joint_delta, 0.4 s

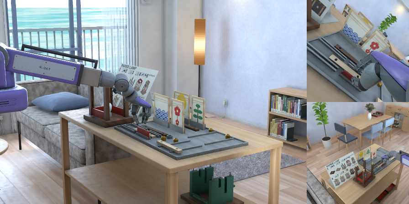R joints 20 76 62 19 -42 -31, 657 -159 861, 1 0 -100, 100 2 1, 19, tips 15 30 122, 24 65 123, 7 65 123, -8 31 78, -18 32 70. Torso joints 696. Base. Camera -448 -1935 1399, 54 82 -21, 83 -55 -1

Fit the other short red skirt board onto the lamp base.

R500490503503510496499t500500500i500500500m500500500r500500500l501500500 B500500500
